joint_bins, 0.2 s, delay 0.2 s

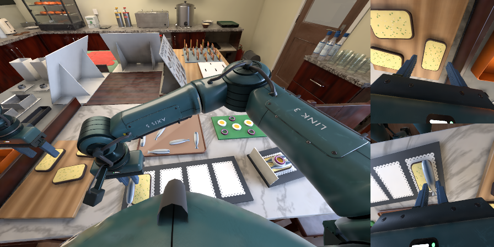R joints 94 -13 -100 95 -87 78 -78, 279 149 66, -1 0 -100, -8 100 1, 19. L joints 86 85 -94 98 -91 81 9, 397 486 62, 2 -1 -100, 7 100 -1, 74. Torso joints 388. Base. Camera 110 -5 469, 70 -5 -71, -7 -100 0

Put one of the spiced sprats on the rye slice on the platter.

123 129 121 127 122 123 130 32 121 126 125 125 126 118 127 171 128 128 128 128
